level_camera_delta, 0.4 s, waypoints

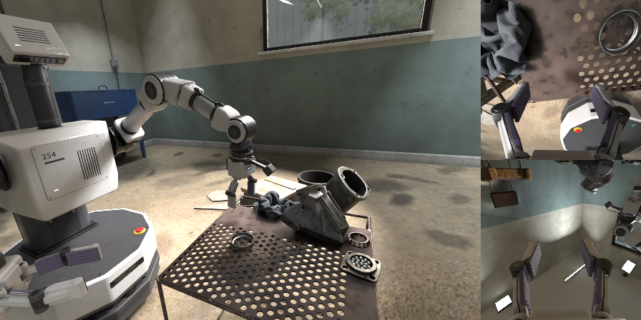R -237 235 268, 96 0 28, -28 0 96, 58. L -13 327 642, -4 100 6, -62 2 -79, 84. Camera 814, -2 30 95, 100 6 0

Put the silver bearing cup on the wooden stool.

R500500500500500500500 L490535394491491492504
